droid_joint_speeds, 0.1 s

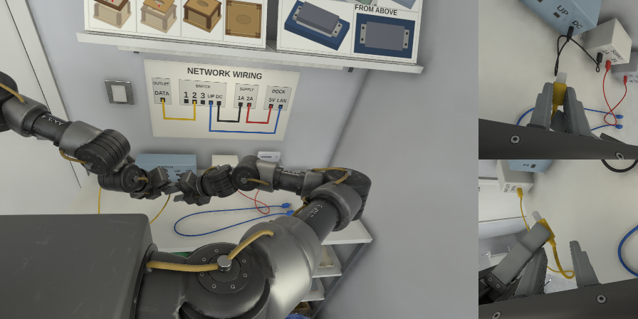R joints 78 56 -93 124 -28 -8 -24, 499 -138 120, 33 74 -59, 0 -62 -78, 30. L joints 103 -5 -111 106 -54 -38 33, 526 -117 128, 59 -40 -70, 8 -83 55, 15. Torso joints 684. Base. Camera -46 -238 654, 81 -15 -57, -11 -99 11

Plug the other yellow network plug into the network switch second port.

[0.07, 0.13, 0.02, 0.09, -0.05, 0.07, 0.04, 0.71, 0.00, 0.00, 0.00, 0.00, 0.00, 0.00, 0.00, 1.00, 0.001, 0.000, 0.000, 0.00]
